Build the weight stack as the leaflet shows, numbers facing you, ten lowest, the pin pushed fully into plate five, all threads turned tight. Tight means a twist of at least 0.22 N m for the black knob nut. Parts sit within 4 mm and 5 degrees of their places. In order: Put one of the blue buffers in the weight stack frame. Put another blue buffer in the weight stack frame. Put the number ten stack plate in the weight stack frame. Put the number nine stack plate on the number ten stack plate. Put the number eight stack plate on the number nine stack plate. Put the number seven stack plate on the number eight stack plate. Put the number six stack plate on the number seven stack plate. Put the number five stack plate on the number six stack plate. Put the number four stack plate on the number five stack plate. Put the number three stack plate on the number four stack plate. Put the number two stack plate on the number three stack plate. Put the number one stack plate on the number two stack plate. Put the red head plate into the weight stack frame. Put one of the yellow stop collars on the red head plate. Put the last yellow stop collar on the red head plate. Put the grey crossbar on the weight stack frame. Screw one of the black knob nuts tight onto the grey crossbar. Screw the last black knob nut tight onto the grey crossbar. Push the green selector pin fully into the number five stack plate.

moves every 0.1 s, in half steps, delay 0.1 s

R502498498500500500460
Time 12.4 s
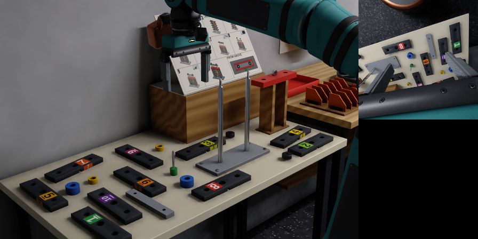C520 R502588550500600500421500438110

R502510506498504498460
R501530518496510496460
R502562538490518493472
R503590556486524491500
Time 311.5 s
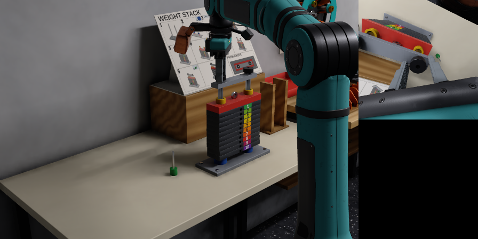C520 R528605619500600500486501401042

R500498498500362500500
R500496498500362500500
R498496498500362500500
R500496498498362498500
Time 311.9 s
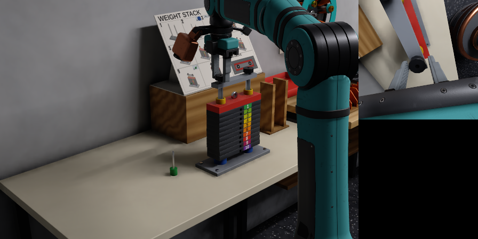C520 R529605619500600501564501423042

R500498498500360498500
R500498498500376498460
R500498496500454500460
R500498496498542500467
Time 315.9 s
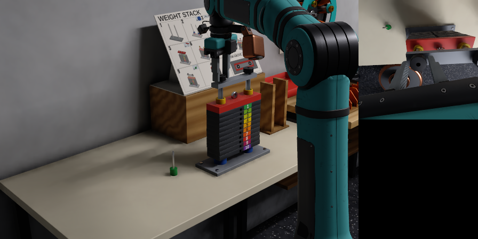C520 R529605619500600500554500584042

R500498498500368500500
R500498496502370500500
R500498496502370500500
R500498496502370500500
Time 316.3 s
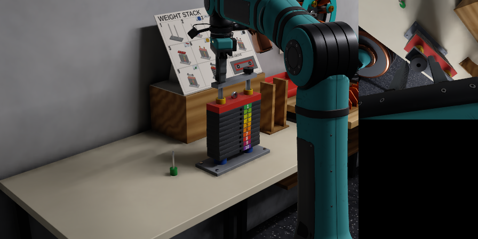C520 R529605619500600500479500598042

R498496498500368500500
R498496498500368500500
R500498498500368500500
R500498496502368500500
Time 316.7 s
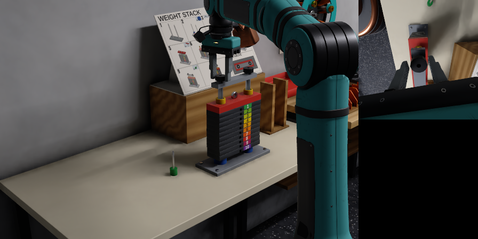C520 R528605619500600499416500554042

R500498496502368500500
R500496496502370500500
R500498498500370500500
R500498498500370500500
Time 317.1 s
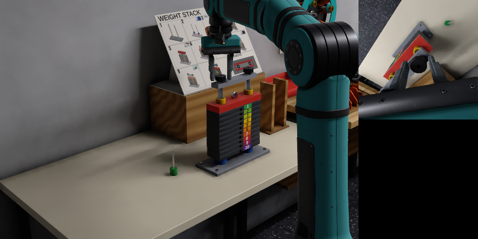C520 R528605619500600500402500478042

R500498498500368500500
R500496498500368500500
R500496498500376500500
R500496498500412500500
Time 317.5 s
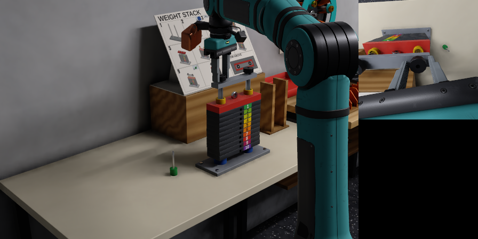C520 R528605619501600500447501415042

hold
hold
hold
hold
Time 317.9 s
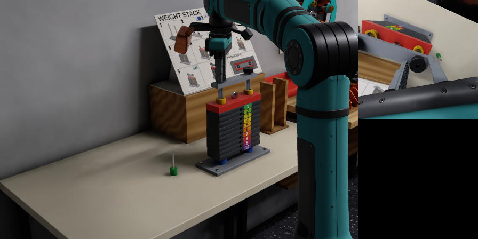C520 R528605619500600501473501404042

R500498496500546500460
R500498496500592502460
R500498496500628502466
R500498496500638502500
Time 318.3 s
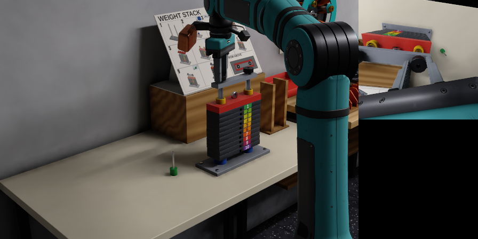C520 R529605619500600501445500417033

R500498496500642500500
R500498496500642500500
R500498496500640500500
R500498496500636500500
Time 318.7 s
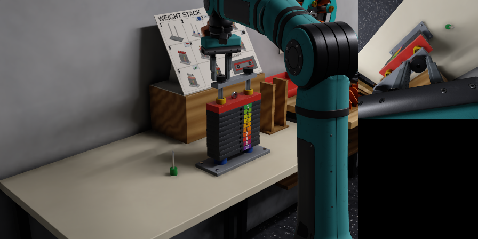C520 R528605619500600500401500486033

R500498496500612500500
R502498496500586500500
R502498496500566500500
R502498496500560500500
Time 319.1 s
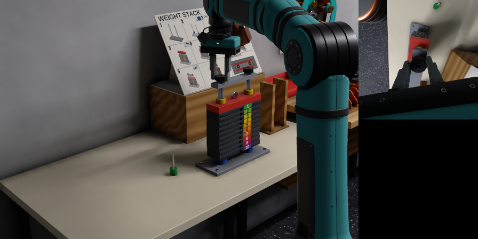C520 R528605619500600500412500548033

R502498496500558502500
R502498496500556502500
R502498496500556500500
R502498496500556500500
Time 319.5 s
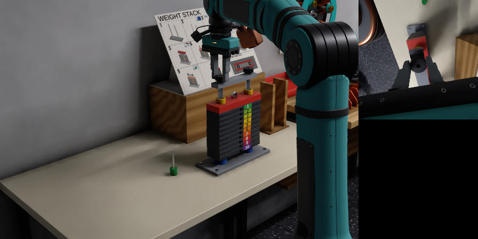C520 R528605619500600500434500575033

R502498496500558500500
R504498496500558500500
R504498496500556500500
R504498496500556500500
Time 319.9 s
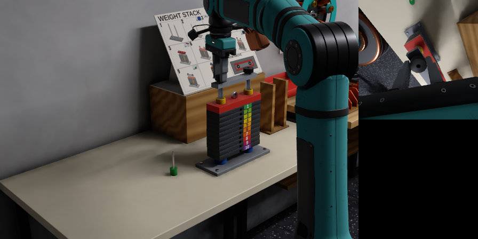C520 R528605619500600500464500593033

R504498496500556500500
R504498494500558500500
R504498494500558500500
R502498494500556498500
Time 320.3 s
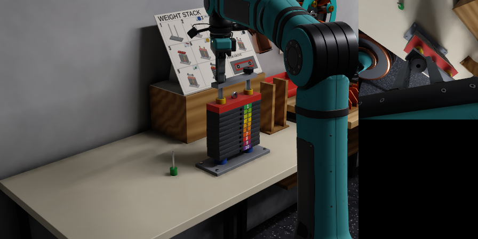C520 R528605619499600500496500600033

R500498494500546498500
R498498494498532500500
R498498498500498500500
hold
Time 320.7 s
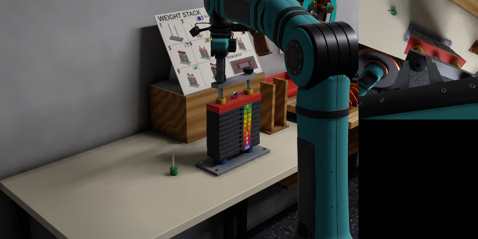C520 R529605619500600501520499598032

hold
hold
hold
R498498496500518500504
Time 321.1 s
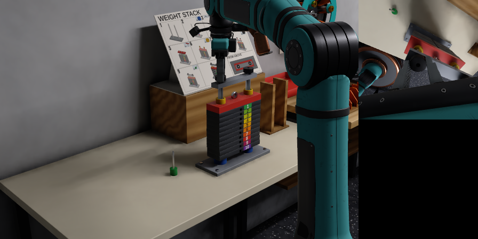C520 R529605619500600500516500599032

R498498496500540500500
R498498496500560500500
R500498496500562500500
R500498496500546500500
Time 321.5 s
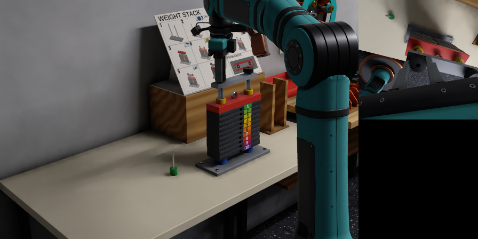C520 R528605619500600501537499593033

R500498496500526500504
hold
hold
hold
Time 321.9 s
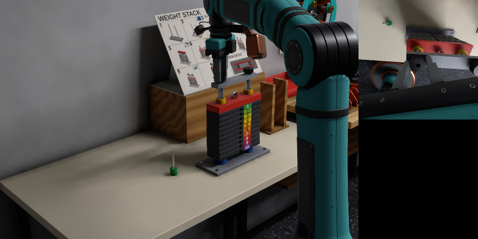C520 R528605619500600500551499586033

R500498498500500500511
hold
hold
hold
R500496496
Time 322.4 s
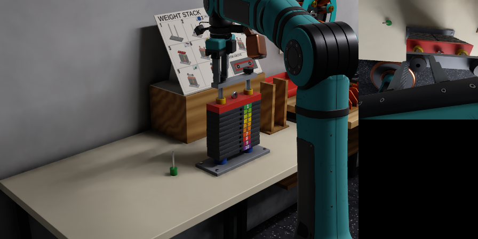C520 R528605619500600500551500586044

hold
hold
R502496496
hold
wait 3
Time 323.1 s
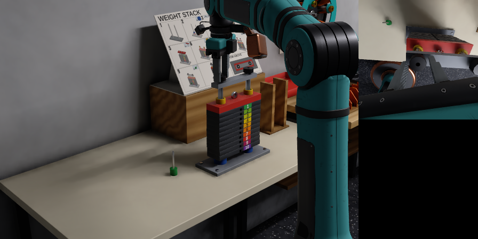C520 R529605619500600500551500586044

R498476496
R492454494500500500478
R471440482
R444446471
R414478455500496500500
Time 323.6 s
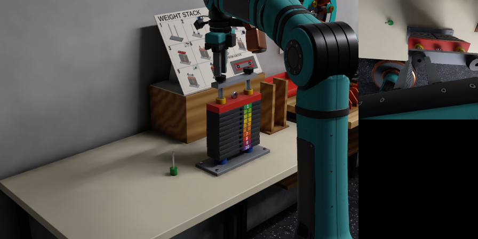C520 R527599618500600500551500586022

R397514446502492502500
R395554446504488506500
R403582452505484510500
R416606467507484516500
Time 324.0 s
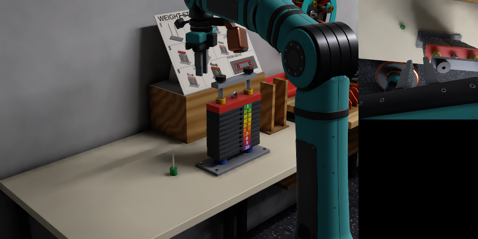C520 R511600610500600501547499588022

R425622480507482520500
R435626488507484522500
R440620490507484520500
R450598491507486518500
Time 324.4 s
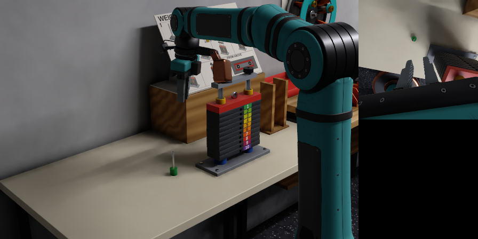C520 R498619606490599504538500592022

R462572492505490514500
R480542495504494508500
hold
hold
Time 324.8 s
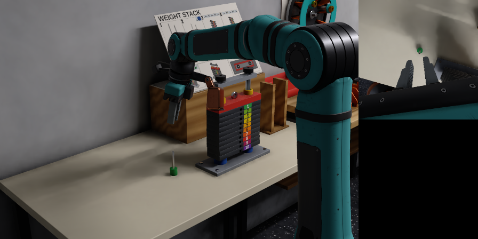C520 R490634605481598506532500595022

hold
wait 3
R500498502
hold
hold
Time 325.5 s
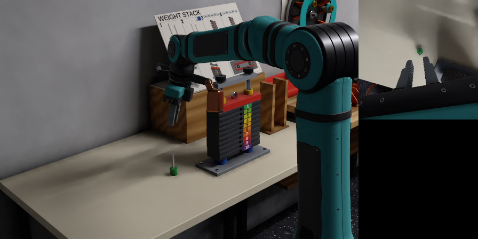C520 R490634605480598507532500595022

hold
hold
R500522498505500514500
R498546498510500531500
R498576496517500549500
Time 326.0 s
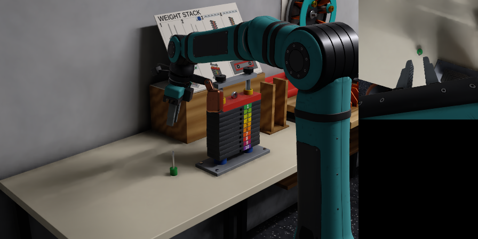C520 R490635605479597507532500595022

R498588496520500561500
R500592498521500557500
R502584500517502547500
R502566500510502529500
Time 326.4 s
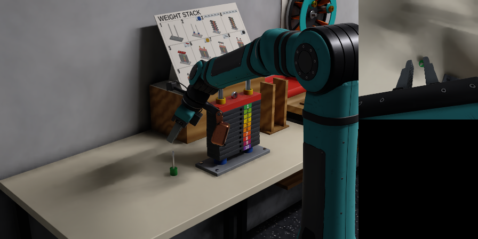C520 R489650605449585516531501595022

R502550498505502514478
R502528498
R502514496
hold
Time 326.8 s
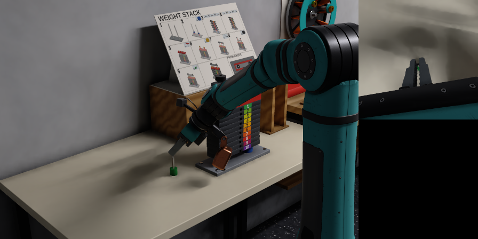C520 R489659605439576520532500595005

hold
hold
R502482496496500494500
R507458490495500486500
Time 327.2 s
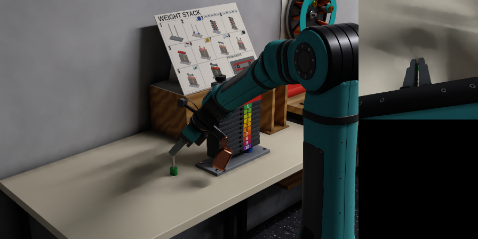C520 R490659605439576521532500595005

R517436481490500467500
R532428472483500451500
R544440465478502435500
R556460463474506424500
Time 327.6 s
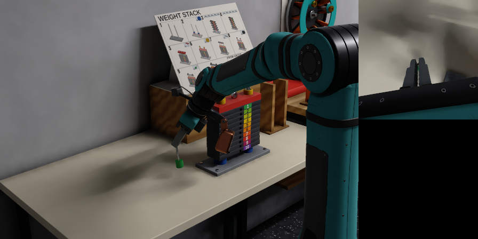C520 R493650602455588515532500595005

R560474459473506420500
R565480458471508418500
R563490458471506418500
R558502459469506418500
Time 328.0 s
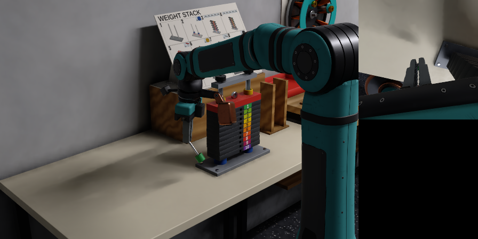C520 R503645595499600500535500594005

R548532463469502418500
R540560466469498420500
R528592472470494424500
R519612479474492432500
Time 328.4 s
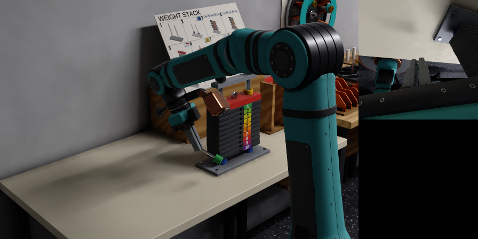C520 R511652589545588483536500593005

R511610485479492445500
R505592490486494459500
R502566492491496475500
R502548496
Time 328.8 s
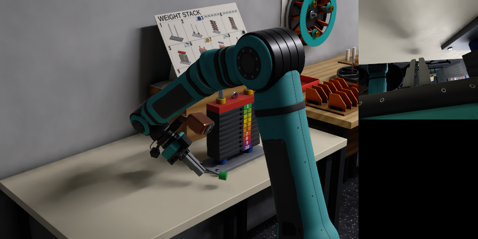C520 R513670587570567477532500595005

R502530496498500496500
hold
R500504498
hold
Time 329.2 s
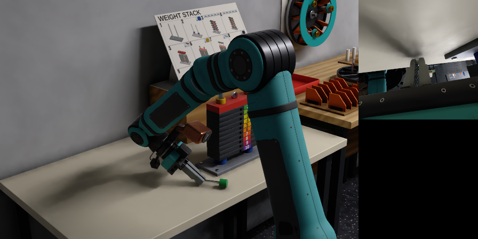C520 R513675587573564476532500595005

R500498500
R500498500500500500531
hold
hold
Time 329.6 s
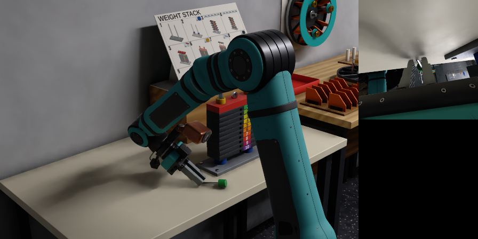C520 R513675587573564476532500595026

hold
R502496498
R504482496502500504500
R506466496503500512500
R514466495510500531500
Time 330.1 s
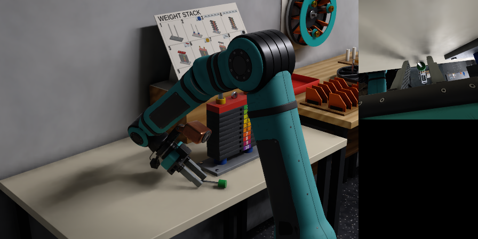C520 R513675587573565476532500595036

R521478491517500551500
R529494490522500565500
R529500490526500574500
R529502490528500576500
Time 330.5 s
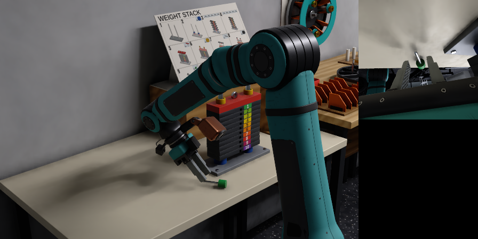C520 R516671586554582482532500595036

R527500490527500578500
R527498490527500578500
R527496490527500578500
R527494490526500576500
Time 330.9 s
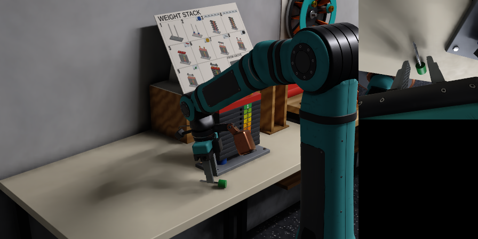C520 R521672584512599496532500595036

R527490490526500576500
R525488491524500568500
R522488493521502557500
R514490497514502537500
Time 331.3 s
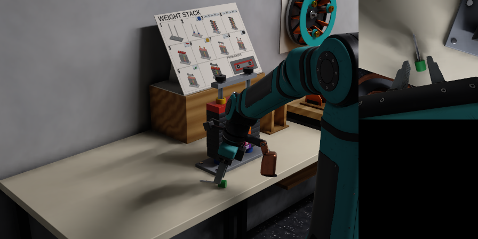C520 R525671582467594510531501595036

R508496498509500519500
R502496498
hold
hold
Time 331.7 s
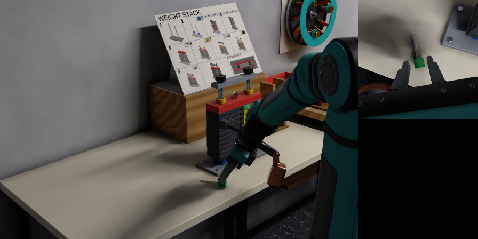C520 R527670582452586516532500595036

hold
hold
R500506498
R500514498498500500500
R500520498
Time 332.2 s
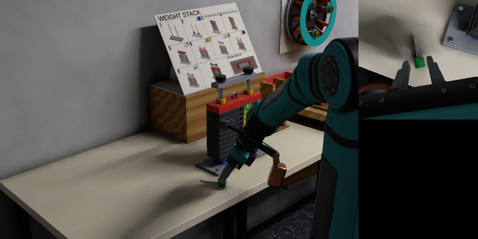C520 R527671582452586516531500595036

R502522498
R502520498
R502520498
hold
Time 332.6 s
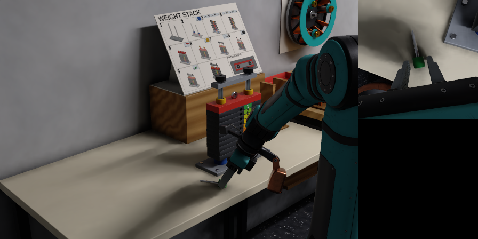C520 R527674582452587515531500595036

hold
hold
R500498498500500500464
hold
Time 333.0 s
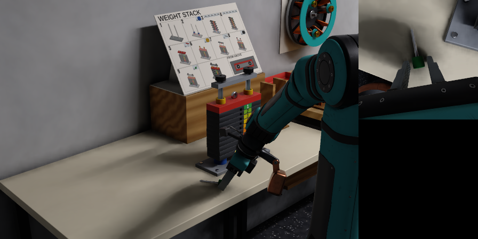C520 R527676582453587515531500595036

hold
hold
hold
hold
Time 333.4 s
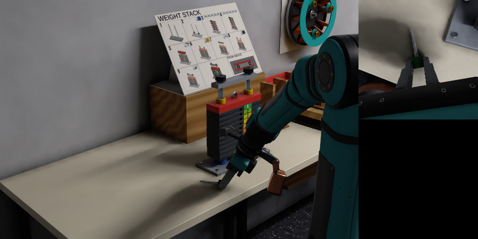C520 R527676582453587515531500595022

R504474498
R512448501500504500500
R534416506500516498500
R559398512500528498500
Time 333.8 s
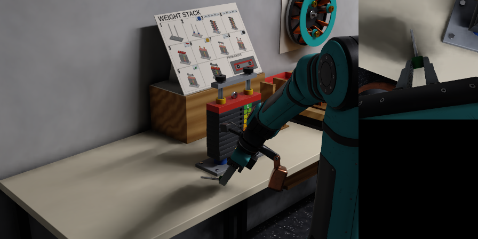C520 R528671582453587516533501595022

R591394521500538500500
R612400533500544500500
R623416549502546502500
R619432563502546502500
